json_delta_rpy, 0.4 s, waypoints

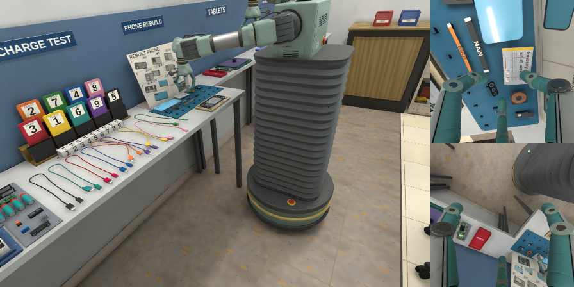R 380 -247 1081, 0 0 -100, 0 100 0, 142, tips 0 -82 147, 71 41 147, -71 41 147. L 592 197 853, -1 0 -100, 96 29 -1, 61, tips 0 43 146, 31 -18 146, -31 -18 146. Base. Camera -298 1200 1310, 49 -68 -54, -84 -54 -8

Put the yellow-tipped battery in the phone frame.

{"right": {"position": {"x": -0.3, "y": 0.1, "z": 0.1}}, "left": {"position": {"x": 33.1, "y": 9.0, "z": -4.4}, "rotation": {"roll": 0.0, "pitch": -0.1, "yaw": 2.8}, "thumb": {"thumb_x": 0.0, "thumb_y": -3.4, "thumb_z": 0.2}, "index": {"index_x": 3.5, "index_y": -2.2, "index_z": 0.5}, "middle": {"middle_x": -3.3, "middle_y": -2.2, "middle_z": 0.5}}, "base": {"forward": 0.0, "left": -0.1, "turn_left": 0.0}}
